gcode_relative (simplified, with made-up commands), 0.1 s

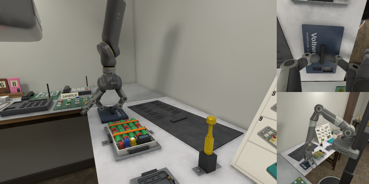R 390 242 24, -4 0 -100, -99 14 4, 16, tips 0 -21 158, 30 124 157, 0 19 160, -30 123 158. Camera 184 -407 270, 47 85 -24, 87 -49 -3

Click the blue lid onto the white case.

G91 G1 X1.0 Y0.3 Z-2.2 A0.0 B0.0 C0.0 S16.7
